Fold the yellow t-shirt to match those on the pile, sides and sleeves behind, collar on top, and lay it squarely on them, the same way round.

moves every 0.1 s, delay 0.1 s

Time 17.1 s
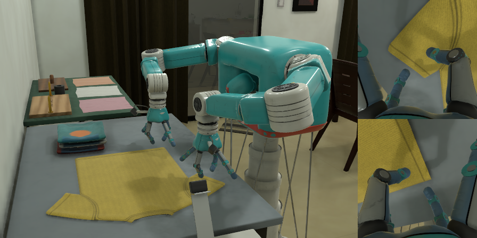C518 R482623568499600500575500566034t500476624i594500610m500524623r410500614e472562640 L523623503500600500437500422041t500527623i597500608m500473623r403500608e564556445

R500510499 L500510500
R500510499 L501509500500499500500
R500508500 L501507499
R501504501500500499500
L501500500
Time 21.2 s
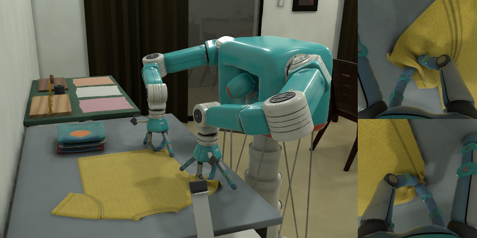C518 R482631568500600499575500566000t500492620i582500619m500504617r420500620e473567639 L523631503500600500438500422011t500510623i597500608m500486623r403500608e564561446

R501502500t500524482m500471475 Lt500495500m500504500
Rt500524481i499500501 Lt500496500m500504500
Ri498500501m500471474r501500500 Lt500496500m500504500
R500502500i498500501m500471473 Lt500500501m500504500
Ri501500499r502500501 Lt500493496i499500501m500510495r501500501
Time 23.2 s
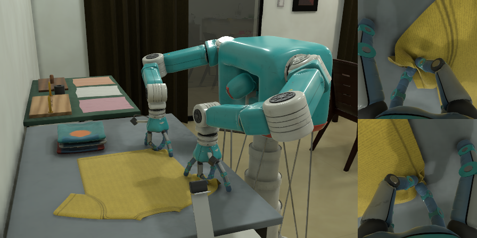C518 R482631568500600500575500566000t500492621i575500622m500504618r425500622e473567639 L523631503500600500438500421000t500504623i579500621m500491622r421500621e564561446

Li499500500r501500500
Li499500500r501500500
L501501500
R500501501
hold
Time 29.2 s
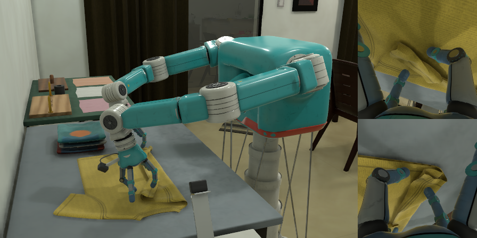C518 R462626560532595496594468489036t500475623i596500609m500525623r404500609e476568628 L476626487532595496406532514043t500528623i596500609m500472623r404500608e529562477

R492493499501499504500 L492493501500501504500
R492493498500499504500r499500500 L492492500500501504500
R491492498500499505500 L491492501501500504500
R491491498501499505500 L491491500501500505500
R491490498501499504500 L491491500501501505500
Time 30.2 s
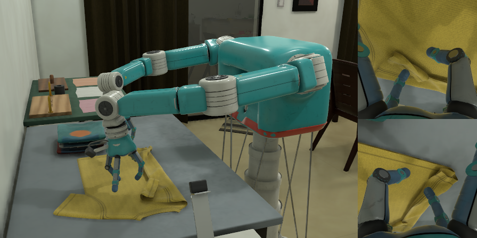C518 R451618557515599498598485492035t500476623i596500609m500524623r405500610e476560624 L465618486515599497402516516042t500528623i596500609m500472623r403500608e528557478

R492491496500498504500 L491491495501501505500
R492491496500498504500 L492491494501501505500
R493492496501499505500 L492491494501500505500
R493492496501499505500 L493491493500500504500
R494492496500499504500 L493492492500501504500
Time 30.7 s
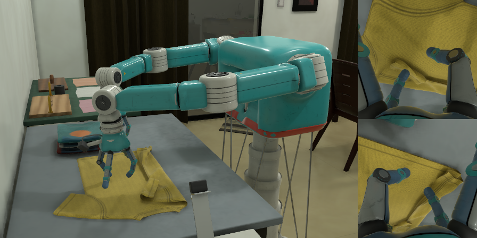C518 R446614555507600500600493494035t500476623i596500609m500524623r405500610e476557620 L460614482507600499402507517042t500528623i596500609m500472623r403500608e528555478

R495493496500499504500 L493493491501501504500
R495494496500499504500 L494494491501500504500
R496494496500499503500 L496495492500500503500
L498496495
L500498499500500501500
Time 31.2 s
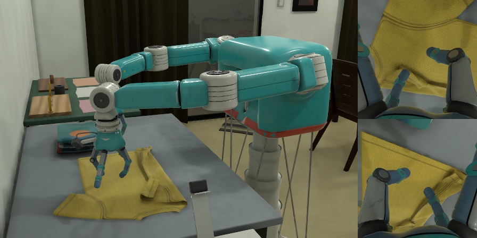C518 R443611553501600500600499496035t500476623i596500609m500524623r405500610e477555617 L456612478501600499402501518042t500528623i596500609m500472623r403500608e528554478

hold
hold
R502499500500501500500 L502498501500501500500
R505499501500503500500 L504498502500503500500
R508499501500505500500 L508499503500505500500
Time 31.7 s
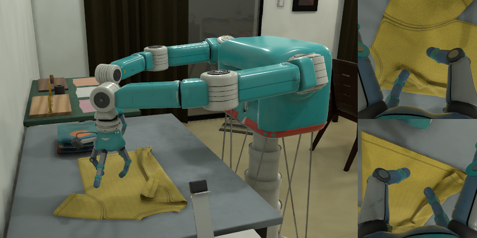C518 R443611553501600500600499495035t500476623i596500609m500524623r405500610e477555617 L456611478500600500402500519042t500528623i596500609m500472623r403500608e529554477

R511499501500506500500 L511500503500507500500
R515499501500508500500 L514500503500510500500
R517499502500510500500 L516499504501512500500
R520499502500511500500 L518499505501514500500
R521499502500512500500 L519500505500515500500
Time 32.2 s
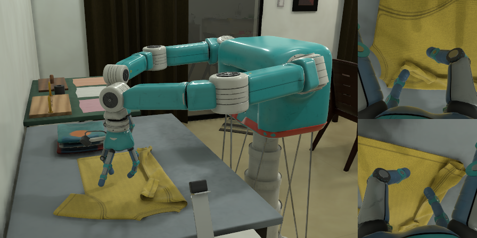C518 R450612554500600500598500480035t500476623i596500609m500524623r405500610e476555622 L463612480500600500407500536042t500528623i596500609m500472623r403500608e534553469

R523500502500513500500 L521501505500516499500
R523500502500514500500 L521500506500517499500
R524500502500515500500 L521500506501518500500
R524501502500515500500 L522501505501518500500
R524501502500514499500 L521501505500518500500
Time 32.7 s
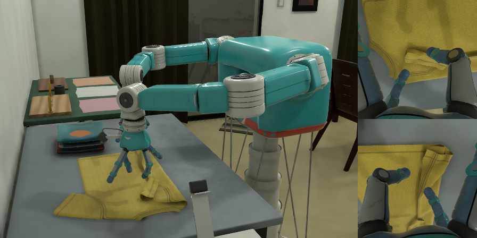C518 R463613555499600500589500455035t500476623i596500609m500524623r405500610e474555627 L474613483500600500423500564042t500528623i596500609m500472623r403500608e542553460

R523500502500514499500 L519501505500518500500
R521500502500514500500 L518501505500518499500
R520501502500513500500 L517501504501517499500
R518501502500511500500 L515501504501515500500
R515502502500510500500 L512501503500515500500
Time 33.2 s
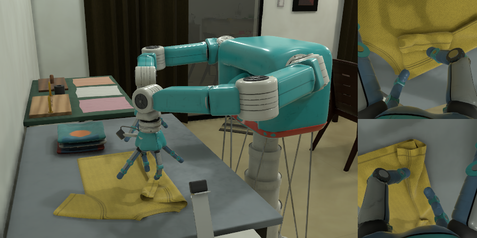C518 R474614556499600500575500434035t500476623i596500609m500524623r405500610e474556629 L484615485500600500449500586042t500528623i596500609m500472623r403500608e548553455

R513502502500510499500 L510502503500515500500
R512503502500509499500 L509503502500514500500
R513503502500509500500 L509504502500515500500
R513505502500509500500 L509504502500516500500
R512506502500509500500 L508505502500516500500
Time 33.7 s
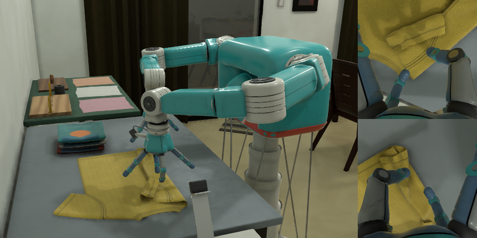C518 R481616558500600500561500421035t500476623i596500609m500524623r405500610e474558630 L489617487500600500476500597042t500528623i596500609m500472623r403500608e552553452

R511507502500509500500 L507506502500516500500
R511507502500509500500 L507507502500515500500
R510507502500508500500 L507507501500514500500
R508507501500506500500 L506507501500512500500
R507508501500505500500 L505507501500510500500
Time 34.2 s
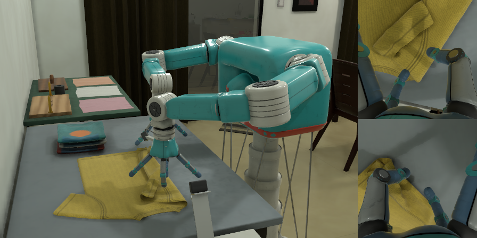C518 R486621559499600500548500412035t500476623i596500609m500524623r405500610e474561630 L493621488500600500505500600042t500528623i596500609m500472623r403500608e554555451

R506508501500504500500 L503507501500507500500
R503507501500502500500 L502506501500504500500
R499506500500501500500 L499507501500502500500
R495506499 L496507501
R492506499 L493506502
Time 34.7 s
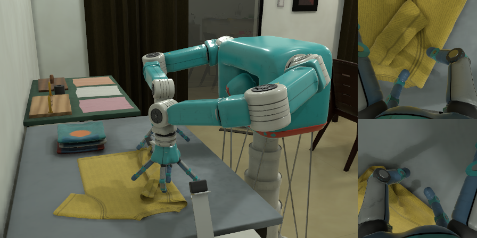C518 R487626559499600500543500410035t500476623i596500609m500524623r405500610e474564630 L493626488500600500514500599042t500528623i596500609m500472623r403500608e554557451

R490505499 L491504502
R489502499 L490502502
R489500498 L490499503
R489499498 L490498504
R489499499 L489498504
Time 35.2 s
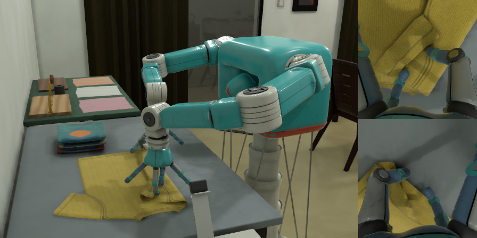C518 R481628558500600500543500410035t500476623i596500609m500524623r405500610e475565630 L488628489500600500514500599042t500528623i596500609m500472623r403500608e550559454

R489499499 L488499504
R488499499 L488499504
R488499499 L488498504
R488498499 L488498504
R488498499 L488498503
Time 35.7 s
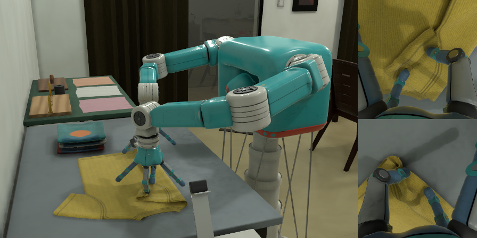C518 R475628557500600500543500410035t500476623i596500609m500524623r405500610e475565629 L480628491500600500514500599042t500528623i596500609m500472623r403500608e544560459

R488499499 L488498502
R488499499 L488499501
R488499499 L489499501
R488499498 L489498500
R488498498 L490498499
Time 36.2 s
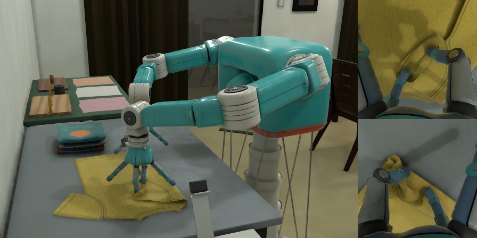C518 R467628556500600500543500410035t500476623i596500609m500524623r405500610e475565628 L474628492500600500514500599042t500528623i596500609m500472623r403500608e540561464

R487495499500498500500 L490496497500498500500
R487492499500497500500 L489492496500496500500
R486487498500494501500 L488488496500493500500
R486483498500492501500 L489485496500490500500
R486481499500491500500 L489482496500488500500
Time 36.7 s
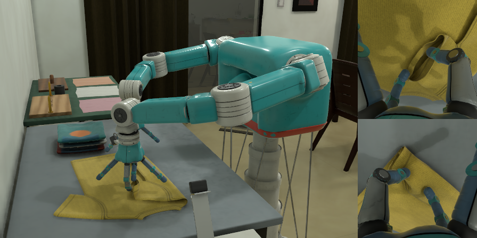C518 R460624554500600500549500413035t500476623i596500609m500524623r405500610e475563625 L467625490501600500506500600042t500528623i596500609m500472623r403500608e536560468

R486480499500490500500 L489480496500487501500
R488480499500490500500 L491481496499487501500
R490481498500491501500 L492482496499489500500
R493486499500493501500 L494487498500492500500
R496491500500495500500 L497491499500494500500
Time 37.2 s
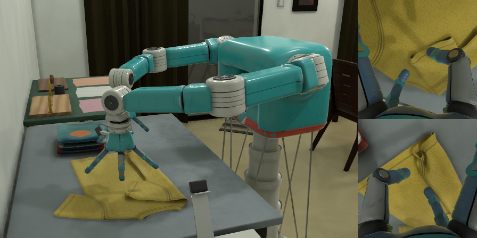C518 R453615553500600500564500423035t500476623i596500609m500524623r405500610e475557623 L462615487500600500483500599042t500528623i596500609m500472623r403500608e532556472

R498495500 L499495499
R500497500 L500497500
hold
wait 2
R501498500 L501498500
Re499503500 Le500501498
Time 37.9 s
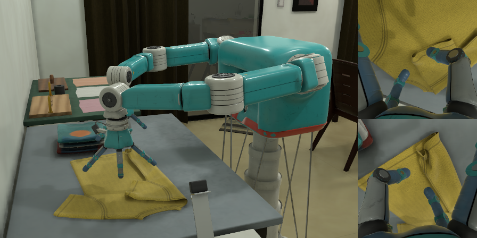C518 R452613553500600500566500425035t500476623i596500609m500524623r405500610e476556622 L461614487500600500480500598042t500528623i596500609m500472623r403500608e531555473

Re498506501 L501497500e500503497
R500498501e498507501 Le500506497
R500496500e498507501 Le500507497
Re497508501 Le500509496
Re497510501 Le499510496
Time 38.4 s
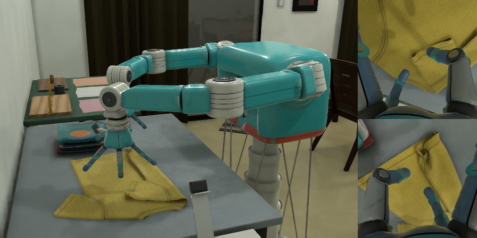C518 R452613553500600500566500425035t500476623i596500609m500524623r405500610e475559623 L461614487500600500480500598042t500528623i596500609m500472623r403500608e531557471

Re497510501 Le499510497
Re497510500 Le499509497
Re497509500 L501499501e499509498
Re498508500 Le499508498
R500499500e498506499 L500499500e500507499
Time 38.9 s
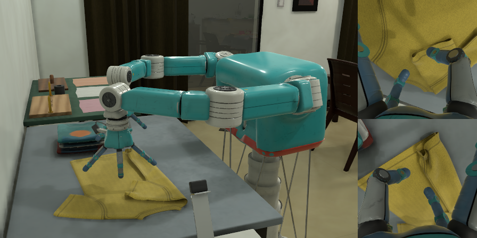C518 R452613553500600500566500425035t500476623i596500609m500524623r405500610e473564623 L461614487500600500480500598042t500528623i596500609m500472623r403500608e531562470

Re499505499 Le500505499
R501499500
hold
hold
hold
B502500501
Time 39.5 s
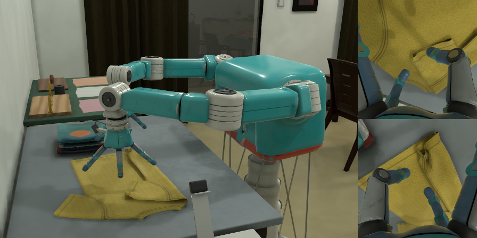C518 R452613553500600500566500425035t500476623i596500609m500524623r405500610e472566623 L461614487500600500480500598042t500528623i596500609m500472623r403500608e531564469

B511500504
B526500510
B538501517
B543501519
B541502515
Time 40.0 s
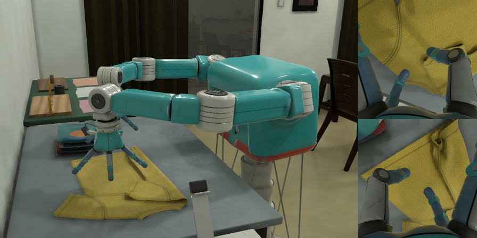C518 R443613546500600500568500427035t500476623i596500609m500524623r405500610e461566617 L453614480500600500477500597042t500528623i596500609m500472623r403500608e524564465

B532503508
B518503499
hold
hold
hold
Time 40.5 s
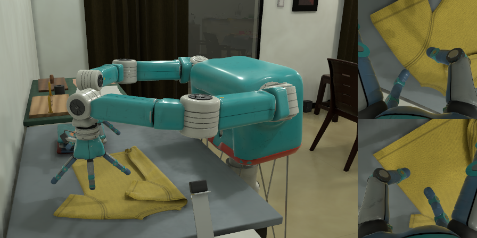C518 R431613537500600500571500429035t500476623i596500609m500524623r405500610e448566608 L444614471501600500474500597042t500528623i596500609m500472623r403500608e516564458

hold
hold
hold
hold
hold
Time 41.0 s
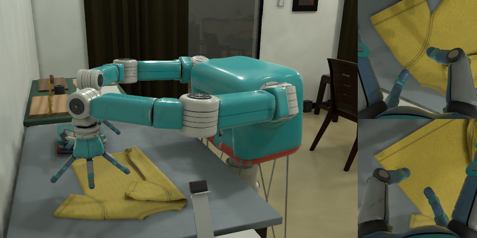C518 R431613537500600500571500429035t500476623i596500609m500524623r405500610e447566608 L444614471500600500474500597042t500528623i596500609m500472623r403500608e515564458

R499499500 L500499500500498500500t500498500m500502500 B500500500
R498499500500501500500 L499499500500496500500t500496499m500505499r501500501
R495500500500503500500 L498499500500493500500t500499500m500502500r501500500
R493501500500504500500 L497500501500490500500
R491501499500504500500 L495501501500487501500t500501500
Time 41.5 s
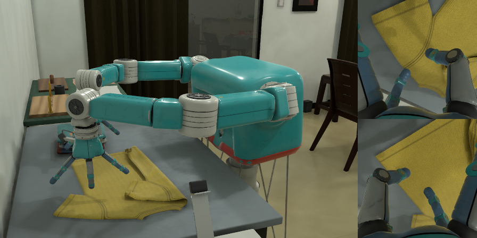C518 R430613537500600500569500428035t500476623i596500609m500524623r405500610e448566607 L443614471501600500468500595037t500525623i596500609m500475623r404500609e514564459

R489501499500504500500 L494501500500485501500r498500498
R488502499500505500500 L494501500500483500500r498500498
R488503499500506500500 L493502500499482500500r498500498
R488503499500506500500 L493502501499481500500
R488503499500505501500 L493502500500481501500r498500498
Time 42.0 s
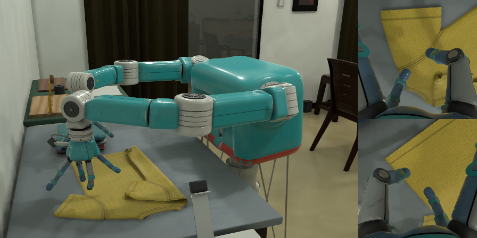C518 R424615536500600500562500422035t500476623i596500609m500524623r405500610e449567604 L440616471500600500442500581038t500526623i596500609m500474623r408500612e511565463

R489503499500505501500 L494503500500482501500r498500498
R490503499500505500500 L495503499500482500500r498500498
R491504499500505500500 L495503500500484500500
R493504500500504500500 L496503500500486500500
R495505500500503500500 L497505499499487500500r496500497
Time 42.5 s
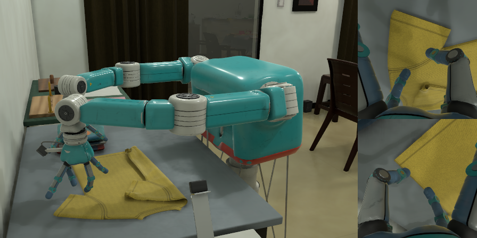C518 R417618535500600500554500416035t500476623i596500609m500524623r405500610e451568599 L436618471500600500418500557038t500526623i596500609m500474623r410500614e508567467

R497507500500503501500 L497506499499487501500
R497508500500503501500 L497508499500487501500
R497509500500503500500 L498509499500487500500r497500497
R498510500500503500500 L498510500500487500500r497500497
R498510500500503500500 L498510500500488500500r497500497
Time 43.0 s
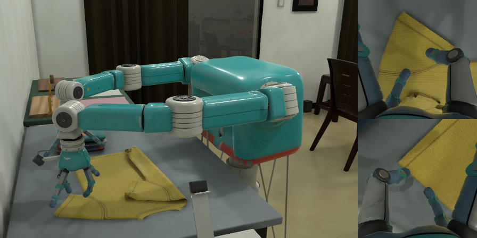C518 R415622535500600500549500413035t500476623i596500609m500524623r405500610e453570597 L434623470500600500406500534038t500526623i596500609m500474623r407500611e506569470

R498509500500502500500 L498509500500490500500r498500498
R499508500500502500500 L499507499500491500500
R500506500 L500505499500493500500
R500503500 L500503500500496501500r498500498
Lr498500498
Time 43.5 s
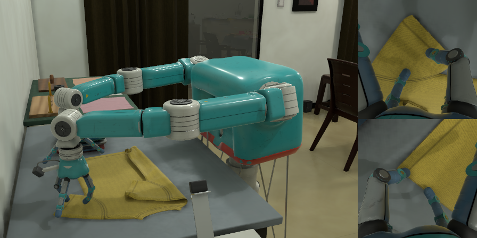C518 R413628534500600500545500411035t500476623i596500609m500524623r405500610e454573595 L433628470500600501401500516038t500526623i596500609m500474623r408500612e505572473

Lr498500498
hold
hold
R501499500 L501499500r496500497
R501501500 L501501500
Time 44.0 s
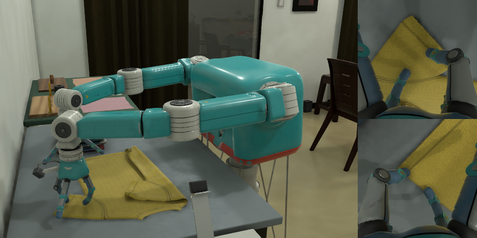C518 R413628534500600500545500411035t500476623i596500609m500524623r405500610e454573594 L433629470500600500401499514038t500526623i596500609m500474623r410500614e505572473

R501502501 L501502501
R501502501 L500502501r497500497
R500501500 L500502501r497500497
R501501500 L501502500r497500497
R501502500 L502502500r498500498
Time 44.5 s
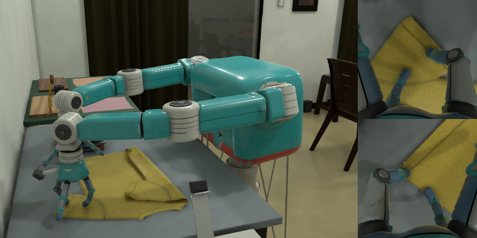C518 R413630534500600500545500411035t500476623i596500609m500524623r405500610e454574594 L432630470499600500401499514038t500526623i596500609m500474623r407500612e505573473

R501503501 L501502500
R501503500 L501503500
Lr498500498
Lm500499501r496500496
Rt500499501 L501503500m500498501
